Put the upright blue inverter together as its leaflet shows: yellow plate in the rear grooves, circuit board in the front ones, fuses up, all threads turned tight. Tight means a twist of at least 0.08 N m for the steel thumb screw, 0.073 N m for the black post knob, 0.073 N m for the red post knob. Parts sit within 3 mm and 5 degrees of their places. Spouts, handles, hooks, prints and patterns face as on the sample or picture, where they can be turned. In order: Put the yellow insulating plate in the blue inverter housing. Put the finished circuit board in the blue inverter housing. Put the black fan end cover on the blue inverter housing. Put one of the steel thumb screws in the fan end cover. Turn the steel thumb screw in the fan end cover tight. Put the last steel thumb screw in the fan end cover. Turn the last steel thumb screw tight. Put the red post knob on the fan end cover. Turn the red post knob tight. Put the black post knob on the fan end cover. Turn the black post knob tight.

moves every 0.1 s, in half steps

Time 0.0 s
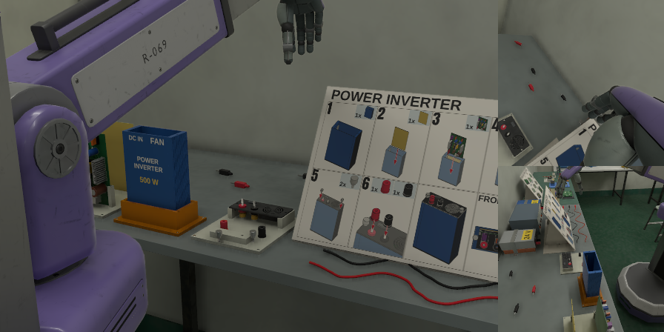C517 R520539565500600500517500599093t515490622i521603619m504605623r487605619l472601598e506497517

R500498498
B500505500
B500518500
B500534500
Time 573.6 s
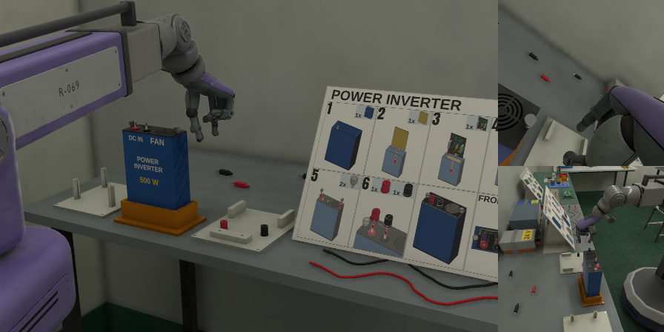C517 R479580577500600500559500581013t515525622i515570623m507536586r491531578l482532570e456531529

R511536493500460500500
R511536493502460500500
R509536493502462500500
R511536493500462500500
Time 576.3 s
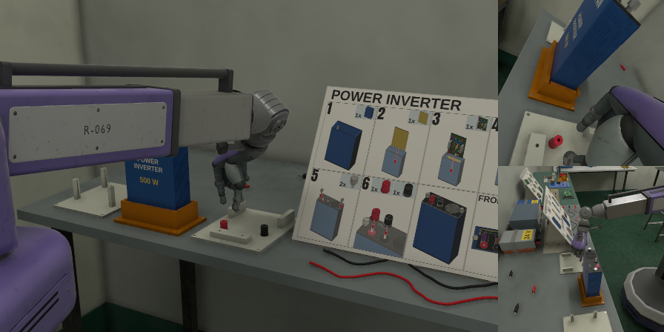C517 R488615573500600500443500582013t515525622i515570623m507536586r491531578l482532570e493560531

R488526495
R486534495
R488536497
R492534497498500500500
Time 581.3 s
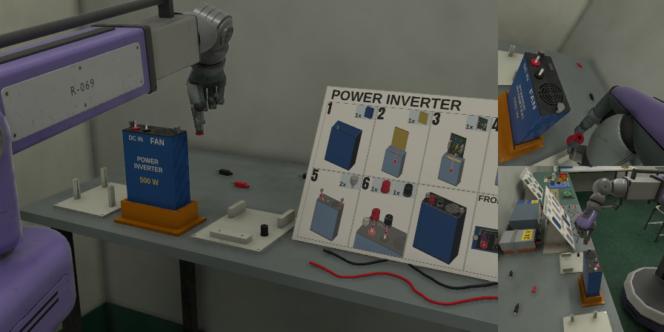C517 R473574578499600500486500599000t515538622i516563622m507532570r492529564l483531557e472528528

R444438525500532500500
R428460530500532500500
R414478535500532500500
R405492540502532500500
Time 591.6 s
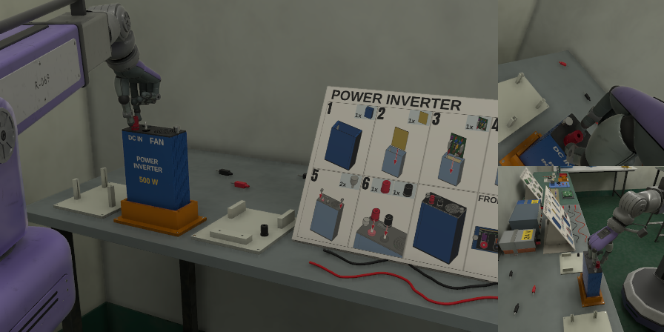C517 R440575592500600500527500596002t516534622i517567623m506535581r492531574l482532565e433527539

Rt487505500i511496500
Rt492506500i507494499
Rt500509499i501492499
Rt507513497i496488497
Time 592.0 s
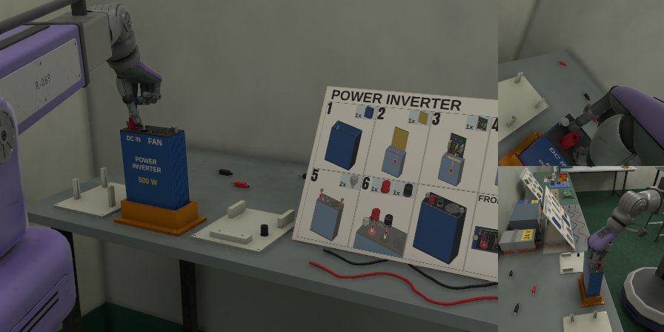C517 R440575592500600500527500596000t505537623i527561623m506536581r492531574l482532565e433527539

Rt510516495i495487496
Rt510511497i497492498
Rt509511497i497493498
Rt509512496
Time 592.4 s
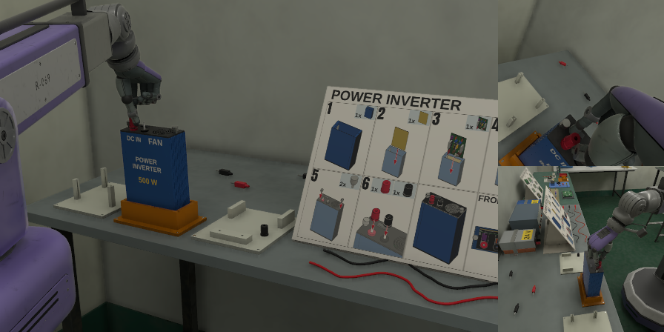C517 R440575592500600500527500596000t509539623i524558622m506536581r492531574l482532565e433527539

Rt510512495i497492497
Rt510513494i497492497
Ri496491497
Rt510514494i497490497
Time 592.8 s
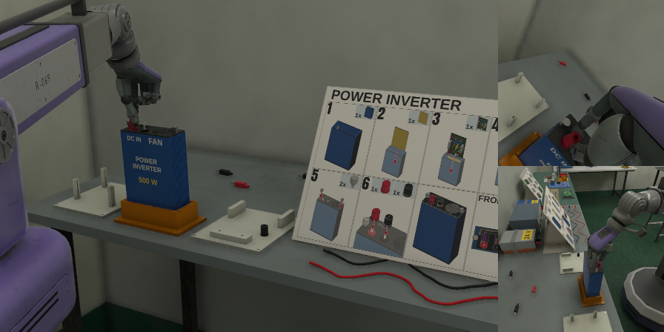C517 R440575592500600500527500596000t511539622i519560622m507535581r492531574l482532565e433527539

hold
Ri500488497
Rt504499499i499503500
Rt503495500i498506501
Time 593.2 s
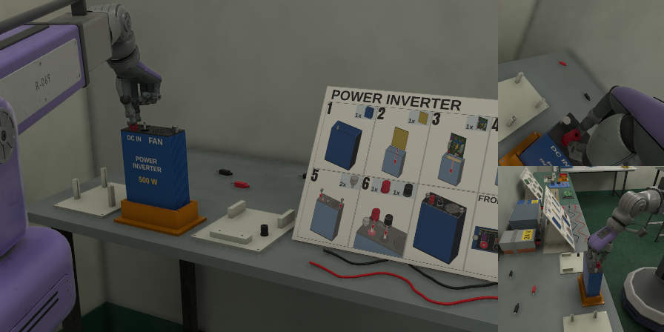C517 R440575592500600500527500596000t516538622i516562622m506535581r492531574l482532565e433527539

hold
Rt497497500i503502501
Rt491500500i508499501
Rt488504500i512496500
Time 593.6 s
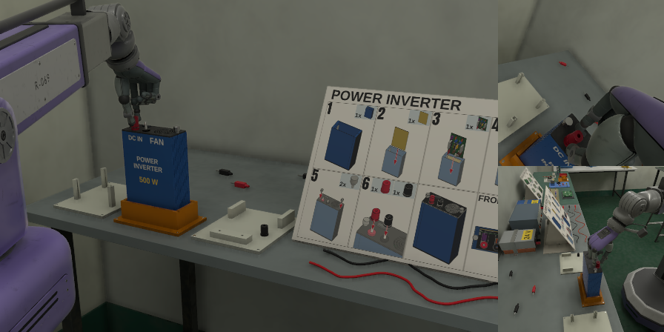C517 R440575592500600500527500596002t514534622i519567623m506535581r492531574l482532565e433527539

Rt490505500i510495500
Rt497507499i504493498
Rt505511498i498489498
Rt509515496i495487496
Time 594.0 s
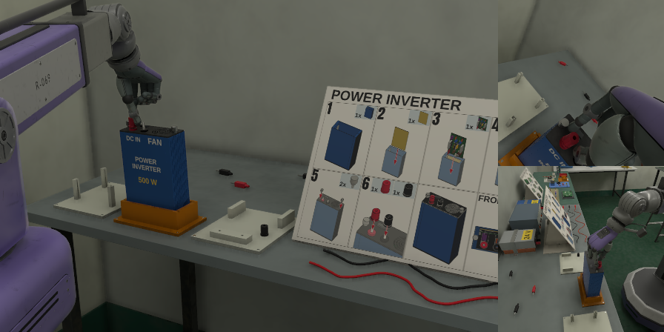C517 R440575592500600500527500596000t507539622i527559622m506536581r492531574l482532565e433527539

Rt510512498i495491498
Rt509511497
Rt509511496
Rt509512495i497492497
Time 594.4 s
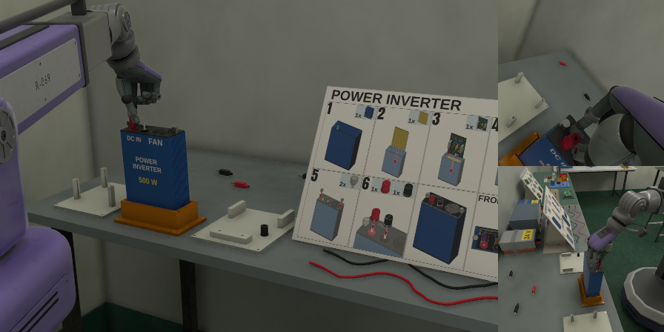C517 R440575592500600500527500596000t509539623i523558622m506536581r492531574l482532565e433527539

Rt510513494i497492497
Ri496491497
Rt510514494i497490497
Rt510514494i498489497
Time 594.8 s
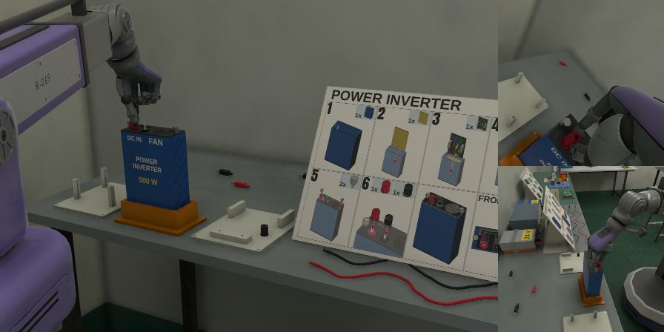C517 R440575592500600500527500596000t512539622i518561622m507535581r492531574l482532565e433527539

hold
Rt505500500i498502500
Rt504497500i498505501
Rt504496500i499507501
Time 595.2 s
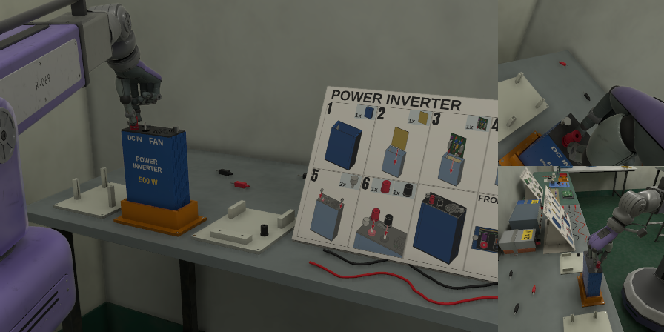C517 R440575592500600500527500596000t516537622i515564623m506535581r492531574l482532565e433527539

Rt500497500i501503501
Rt493499500i506501501
Rt488502499i510497500
Rt488505500i511495500
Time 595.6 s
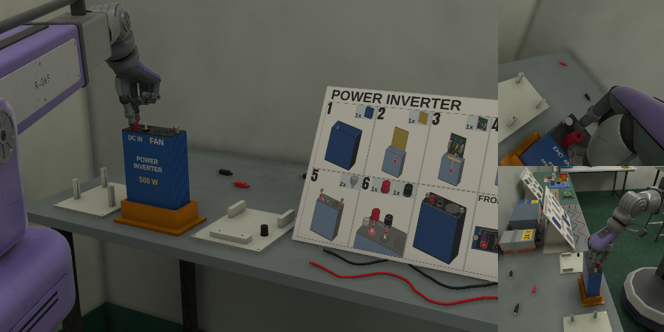C517 R440575592500600500527500596001t511535622i521567623m506535581r492531574l482532565e433527539

Rt494507500i506494499
Rt502510499i500491498
Rt508514497i496488497
Rt510516495i495487496
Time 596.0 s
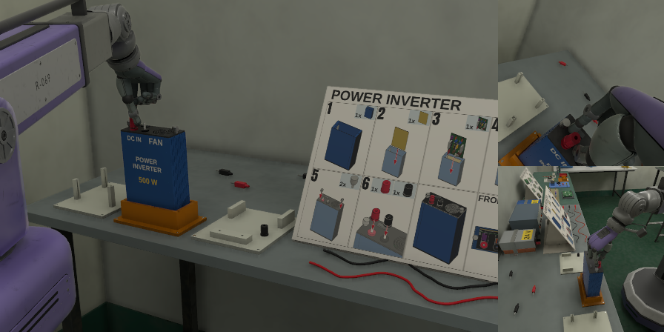C517 R440575592500600500527500596000t507539623i525558622m506536581r492531574l482532565e433527539

Rt510511497i497492498
Rt509511496i497493498
Rt510512496i497492498
Rt509512495i496492497
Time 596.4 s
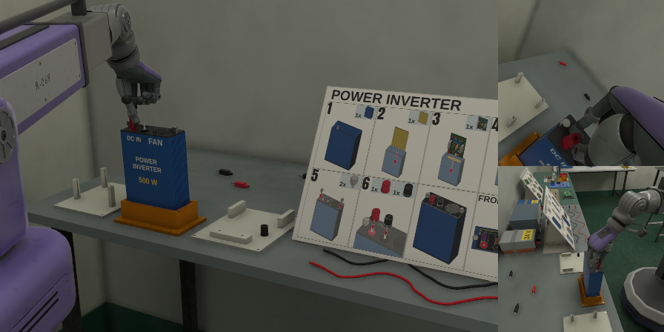C517 R440575592500600500527500596000t509539623i523558622m507536581r492531574l482532565e433527539

Rt510513494
Rt510514494i497490497
Rt510514494i497489497
hold
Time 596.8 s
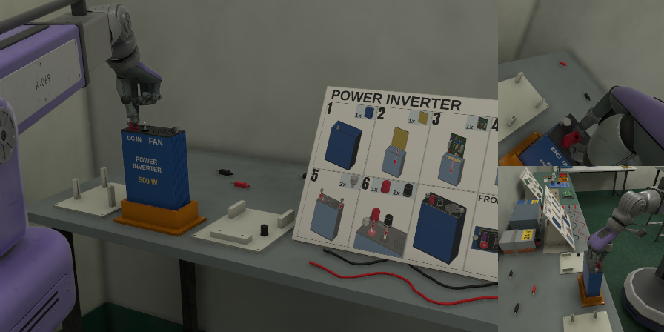C517 R440575592500600500527500596000t512538622i518560622m507535581r492531574l482532565e433527539

hold
Rt504499499i499505501
Rt504497499i499508501
Rt503497499
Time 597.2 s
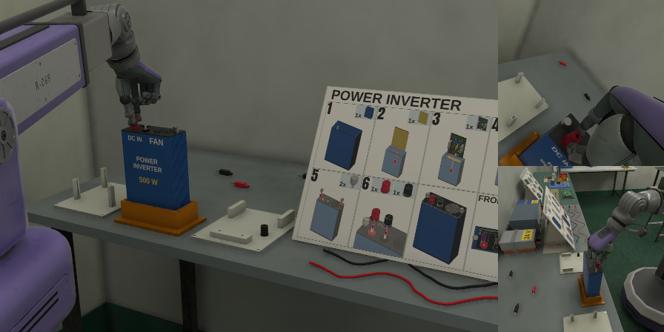C517 R440575592500600500527500596000t517536622i515565623m506535581r492531574l482532565e433527539

Rt496498500i504502501
Rt490501500i509499500
Rt488504500i512496500
Rt491506500i508494499
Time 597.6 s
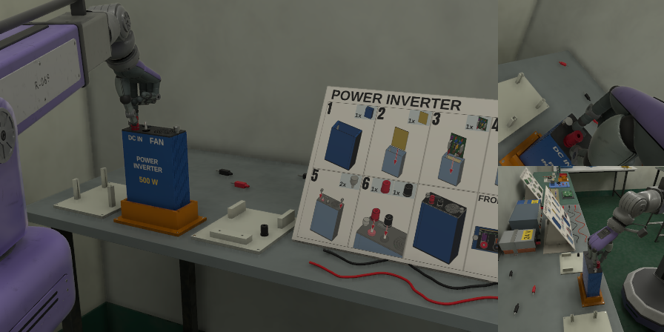C517 R440575592500600500527500596000t508536622i524566623m506535581r492531574l482532565e433527539

Rt498508499i502492498
Rt506512498i497489498
Rt509515496i495487497
Rt510511498i496491498
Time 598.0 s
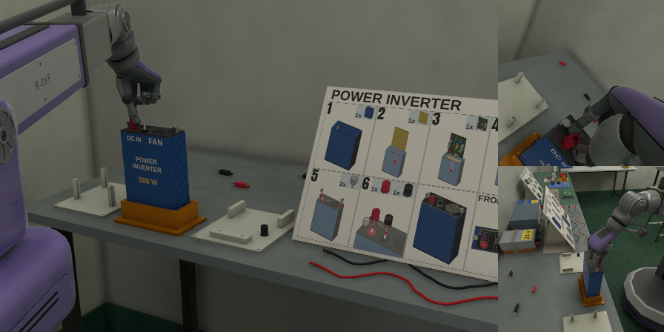C517 R440575592500600500527500596000t508539622i525558622m506536581r492531574l482532565e433527539

Rt509511497
Rt510512496
Rt510513495i497493498
Rt510513494i496492497
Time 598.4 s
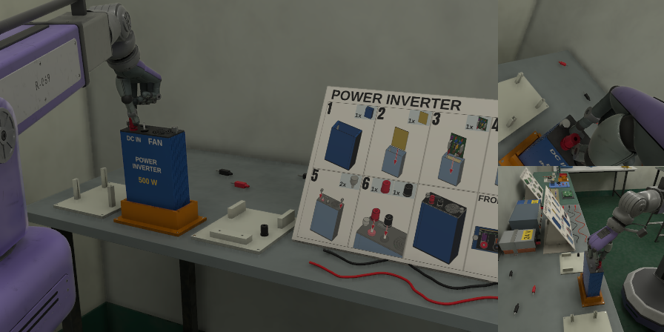C517 R440575592500600500527500596000t509539623i523558622m507536581r492531574l482532565e433527539

Rt510514494
Rt510514494i497490497
Rt510514494i498489497
hold
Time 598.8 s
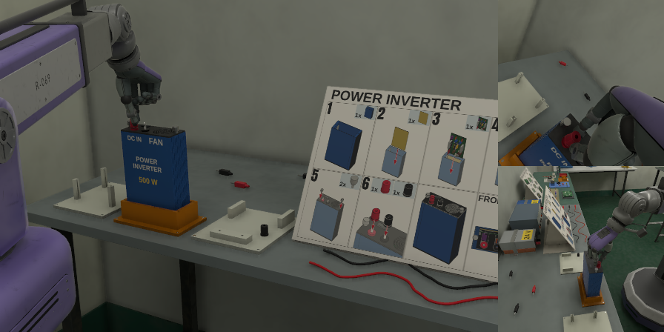C517 R440575592500600500527500596000t513538622i517560622m506535581r492531574l482532565e433527539

Rt505500499i498503500
Rt505497500i499507501
Rt504497500i499507501
Rt499497500i502503501
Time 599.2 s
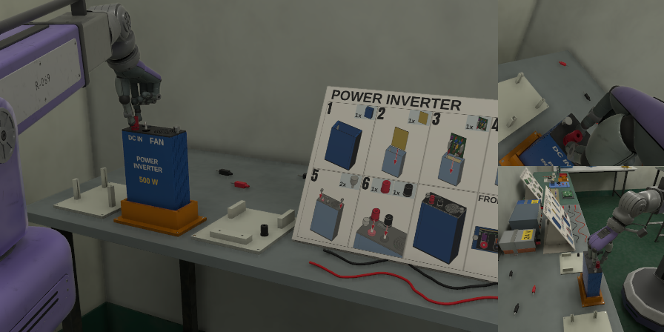C517 R440575592500600500527500596000t518535622i515567623m506535581r492531574l482532565e433527539

Rt492499500i507500501
Rt488503499i511497500
Rt488505500i510495500
Rt495507500i505494499
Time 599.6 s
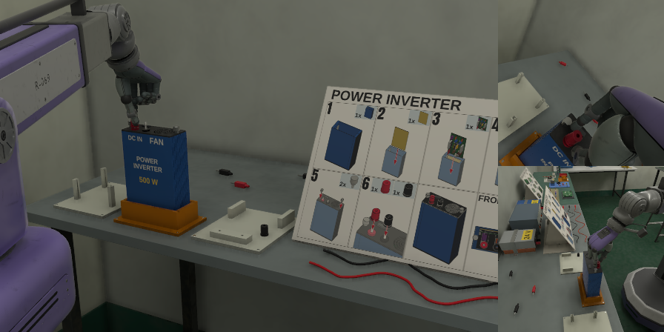C517 R440575592500600500527500596000t506536622i526565623m506535581r492531574l482532565e433527539

Rt503510499i499490498
Rt509515497i496487497
Rt511513497i495490497
hold
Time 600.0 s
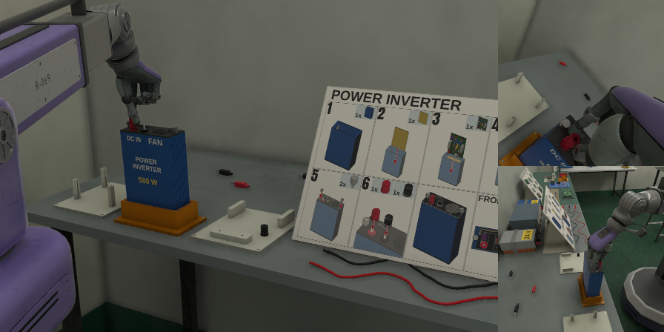C517 R440575592500600500527500596000t508539623i524557622m506536581r492531574l482532565e433527539

Rt509512496
Rt509513495
Rt510513494i497493497
Rt510514494i496492497
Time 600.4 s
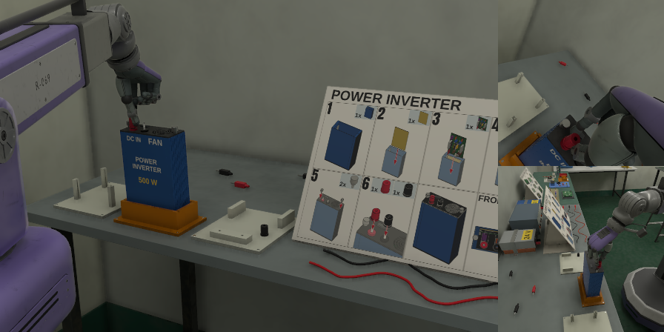C517 R440575592500600500527500596000t510539623i522558622m507536581r492531574l482532565e433527539

Rt510514494
Rt510514494i498490497
hold
Rt506500499i498503500
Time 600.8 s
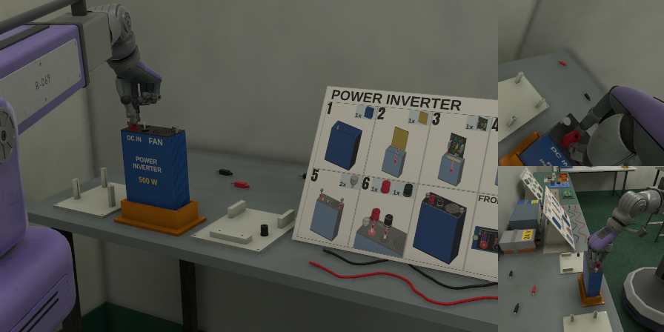C517 R440575592500600500527500596000t514539622i517561622m506535581r492531574l482532565e433527539

Rt504498500i498504501
Rt504496500i499506501
Rt501496500i501503501
Rt494498500i505501501
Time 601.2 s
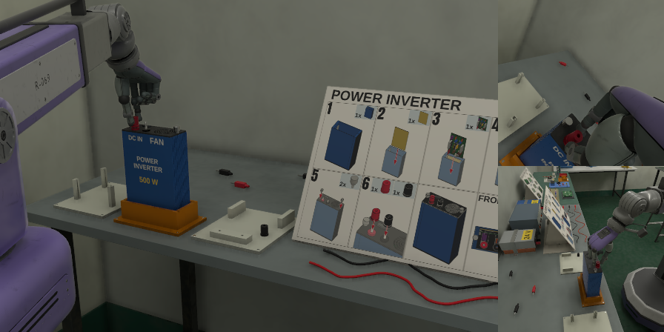C517 R440575592500600500527500596001t518535622i516567623m506535581r492531574l482532565e433527539

Rt489502499i510498500
Rt487505500i511495500
Rt492506500i507494499
Rt500508499i501492498
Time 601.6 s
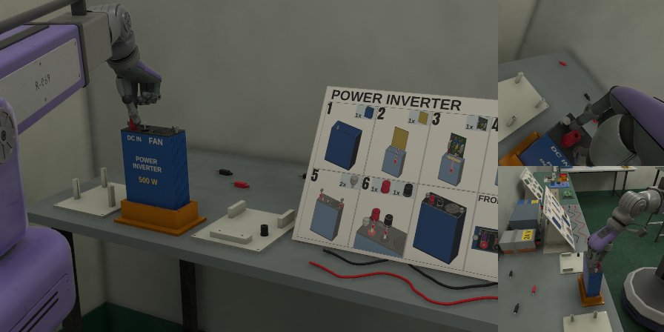C517 R440575592500600500527500596000t505537622i527563623m506535581r492531574l482532565e433527539

Rt507513497i496488497
Rt510516496i495487497
Rt510511497i496492498
hold
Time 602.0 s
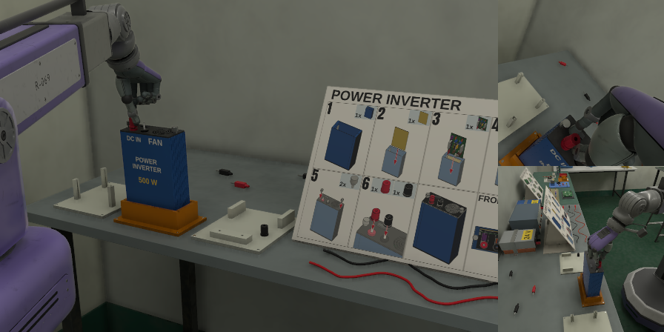C517 R440575592500600500527500596000t508539623i524557622m506536581r492531574l482532565e433527539

Rt509512496i497493498
Rt510513495
Rt510513494i497492497
Rt511514494i497492497
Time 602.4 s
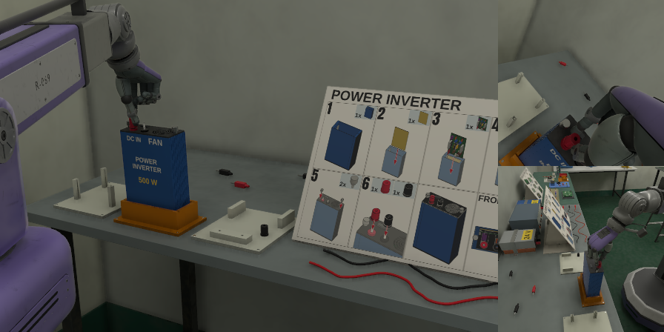C517 R440575592500600500527500596000t510539622i521559622m507536581r492531574l482532565e433527539

Ri497490497
Rt510514494
hold
Rt504499499i498504500
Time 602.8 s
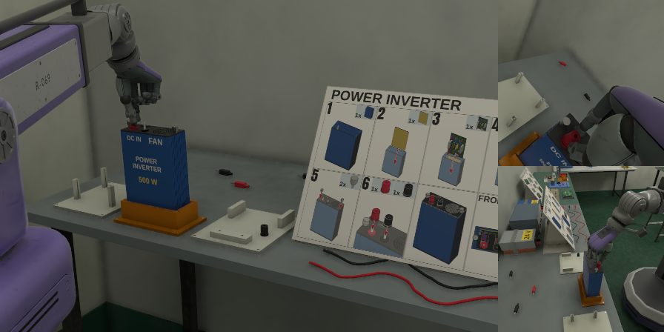C517 R440575592500600500527500596000t515538622i517560622m506535581r492531574l482532565e433527539

Rt503496499i498507501
Ri499506501
Rt497497500i503502501
Rt491500500i508499500
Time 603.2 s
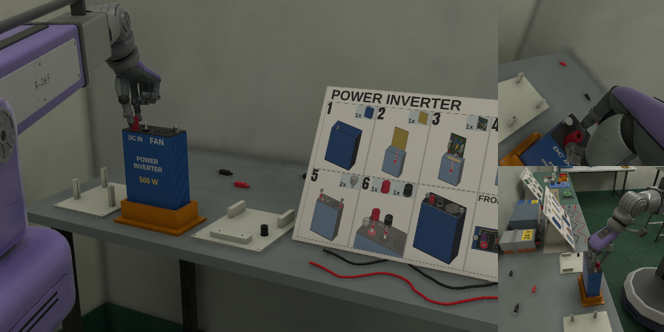C517 R440575592500600500527500596002t517534621i516568623m506535581r492531574l482532565e433527539

Rt488504500i512496500
Rt490505500i510495499
Rt497507500i503493499
Rt505511499i498490498
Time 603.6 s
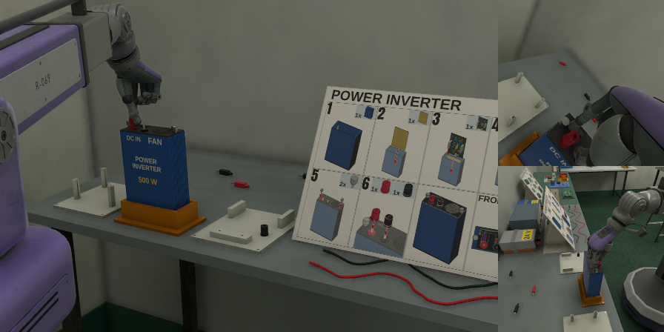C517 R440575592500600500527500596000t505537622i527562623m506535581r492531574l482532565e433527539

Rt509515497i495487497
Rt511512497i496491497
hold
Rt509512496i497494498
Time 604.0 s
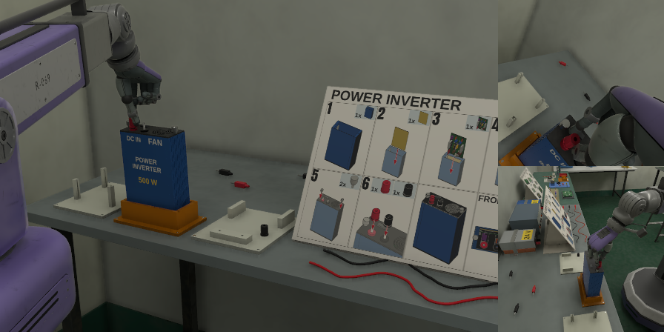C517 R440575592500600500527500596000t509539623i524557622m507536581r492531574l482532565e433527539

Rt510512495i497493498
Rt510513494i496493497
Ri497492497
Rt510514494i497491497
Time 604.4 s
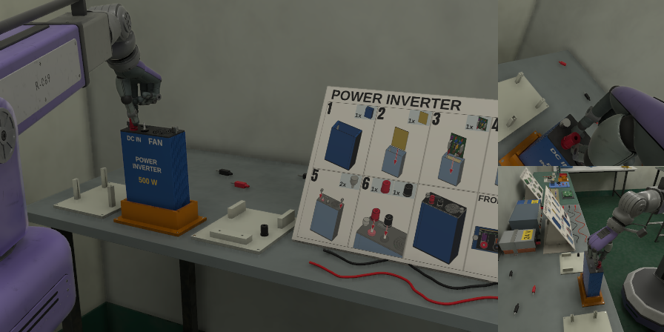C517 R440575592500600500527500596000t510539622i520559622m507535581r492531574l482532565e433527539

Rt510514494
Ri499489497
Rt505500500i498502500
Rt504497500i498505501
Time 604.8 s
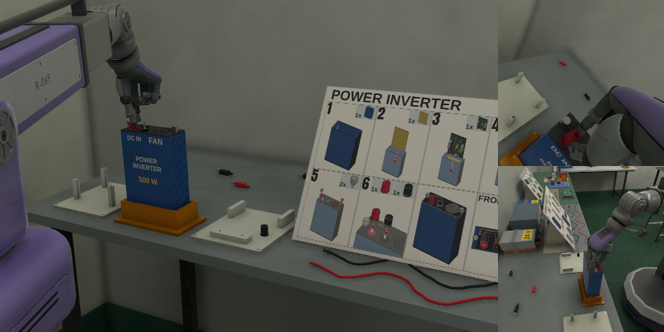C517 R440575592500600500527500596000t515538622i516562622m506535581r492531574l482532565e433527539

Rt504495500i499506501
Rt500496500i502503501
Rt493499500i506500501
Rt488502499i510497500
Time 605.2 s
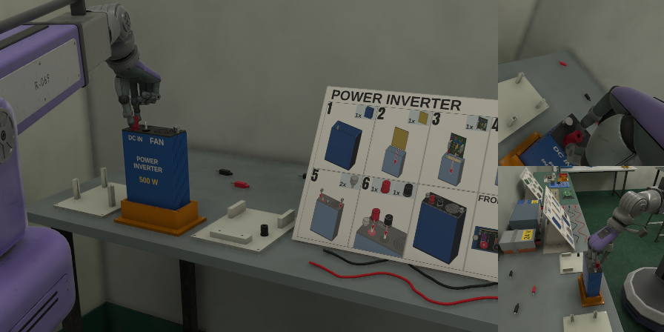C517 R440575592500600500527500596002t515534622i518568623m506535581r492531574l482532565e433527539

Rt488505500i511495500
Rt494506500i506494499
Rt502510499i500491498
Rt508514497i496488497
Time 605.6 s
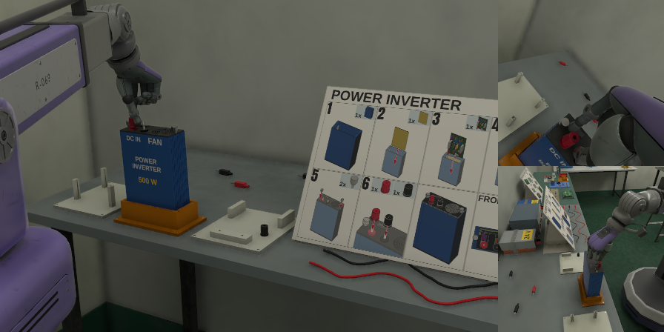C517 R440575592500600500527500596000t505537623i527560622m506536581r492531574l482532565e433527539

Rt510516496i495488497
Rt509511497i496492498
Rt510511496
Rt510512496i497493498
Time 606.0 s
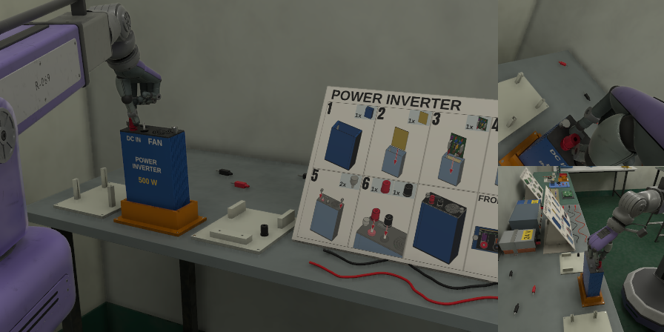C517 R440575592500600500527500596000t509539623i523557622m507536581r492531574l482532565e433527539

Rt510513495
Rt510514494i497492497
Ri497492497
Rt511514494i497490497
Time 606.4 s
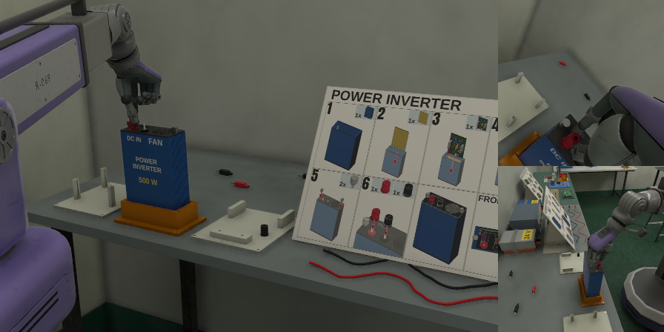C517 R440575592500600500527500596000t511538622i520559622m507535581r492531574l482532565e433527539

hold
hold
Rt504499499i498505500
Rt503496499i498508501
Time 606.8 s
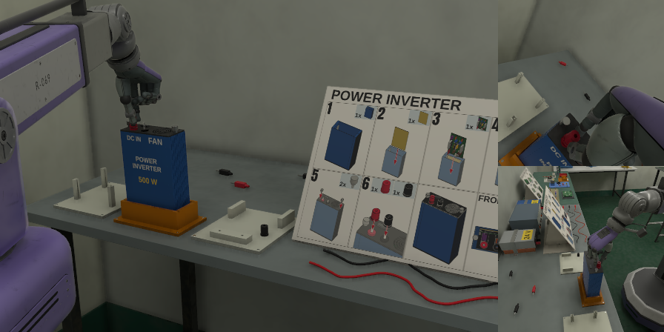C517 R440575592500600500527500596000t515538622i516562622m506535581r492531574l482532565e433527539

Ri499506501
Rt496497500i504502501
Rt490501500i509498500
Rt488504500i512495500
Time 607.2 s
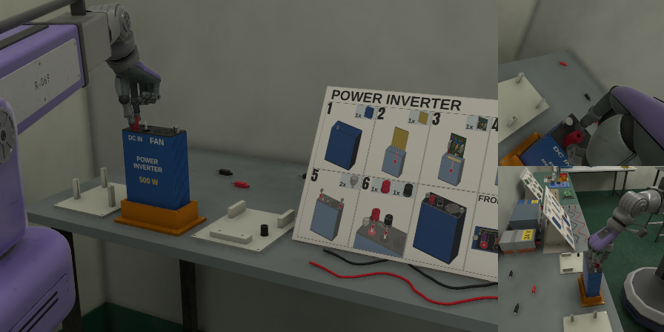C517 R440575592500600500527500596002t513534622i520567623m506535581r492531574l482532565e433527539

Rt491506500i508494499
Rt498508500i502493499
Rt506512498i497489498
Rt510516496i496487497
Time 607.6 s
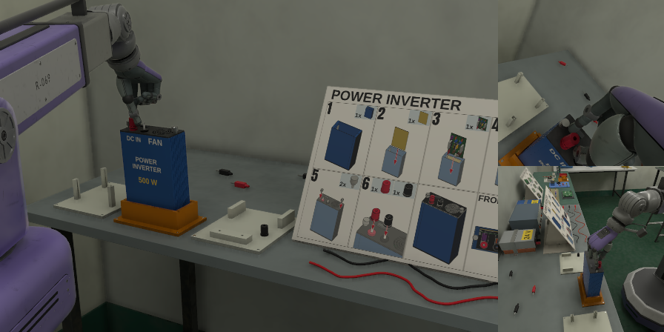C517 R440575592500600500527500596000t507538623i526559622m506536581r492531574l482532565e433527539

Rt510512497i496492498
Ri497493498
Rt510512496i497493498
Rt510513495i497493498
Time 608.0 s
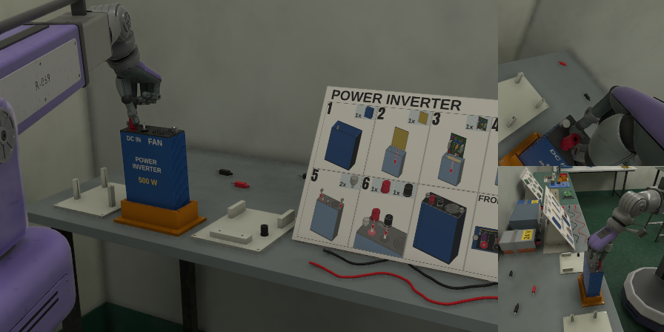C517 R440575592500600500527500596000t509538623i523557622m507536581r492531574l482532565e433527539

Rt510514494i496493497
Rt510514494i496492497
Rt510514494
Rt510514494i499489497
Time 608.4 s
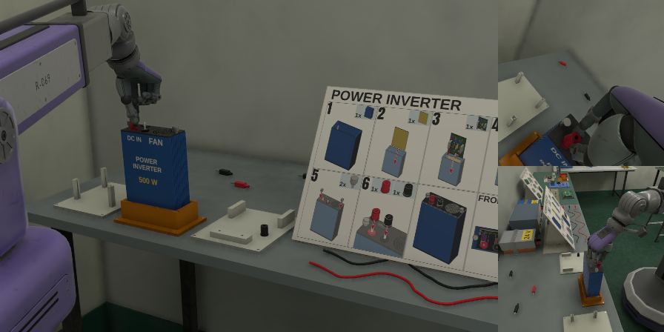C517 R440575592500600500527500596000t512538622i518560622m507535581r492531574l482532565e433527539

Rt509515494
Rt504512495i500489497
Rt503505497i499497499
Rt504497499i499505501
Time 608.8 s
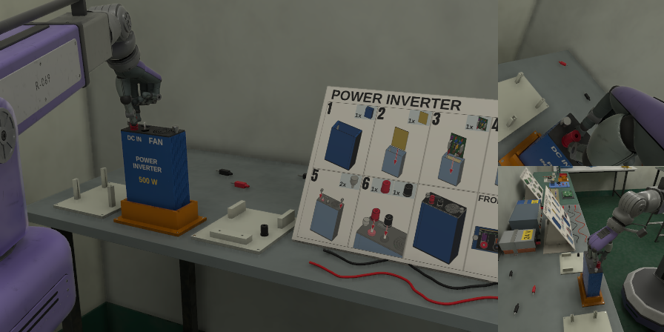C517 R440575592500600500527500596000t514538622i516562622m506535581r492531574l482532565e433527539

Rt504496500i499506501
hold
hold
Rt499499500i500501500
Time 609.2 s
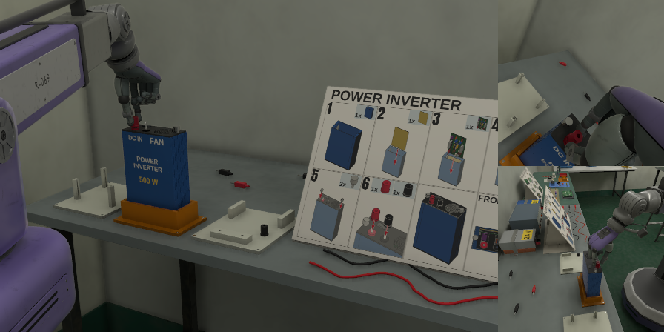C517 R440575592500600500527500596002t518534622i515567623m506535581r492531574l482532565e433527539

Ri501500500
Ri500499500m500500501r500500501l500500501
Rt498497500i500498500m500501503r500501503l500500504
Rt498496500i500498500m500501506l500500505
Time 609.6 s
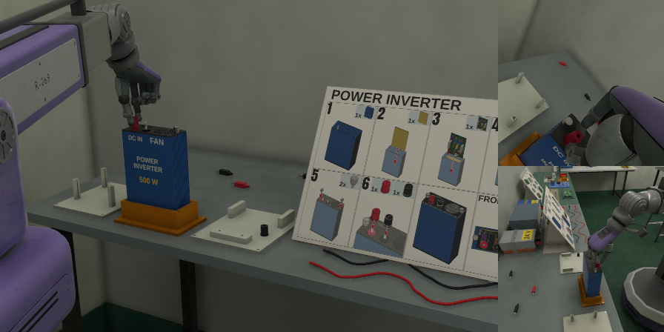C517 R440575592500600500527500596002t517533622i515567623m506535582r492531575l482531566e433527539

Rr500500502l500501502
R500498500t499495500i500502500r500500501l500501502
R498500502t499494500i499505500l500501502
R498502504
